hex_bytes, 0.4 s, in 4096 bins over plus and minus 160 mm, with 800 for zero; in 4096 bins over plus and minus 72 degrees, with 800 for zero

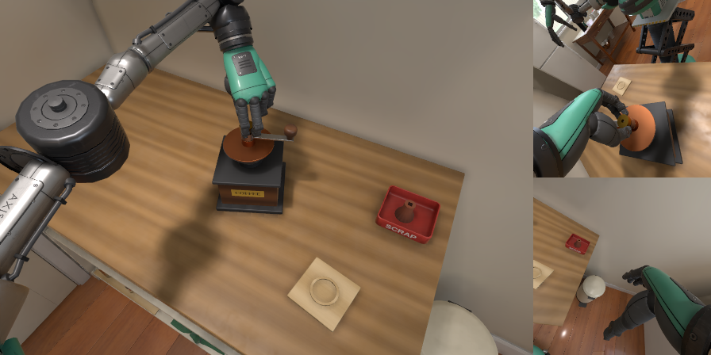R 244 299 1, 0 100 0, 70 0 71, 96, tips 15 -12 123, 21 106 124, 4 106 125, -13 107 122, -28 104 102. L -53 413 468, 0 100 0, -37 0 93, 20, tips 15 -30 124, 24 -65 125, 5 -65 125, -10 -43 56, -22 -42 51. Base. Camera 1429, -2 78 63, 100 3 0

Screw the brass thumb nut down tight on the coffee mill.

80080080080080080000080080080080080080080080080080080080080080080080080080B7FF7FF75CBC18008958228097978117FF79C814800800800800800800800800800
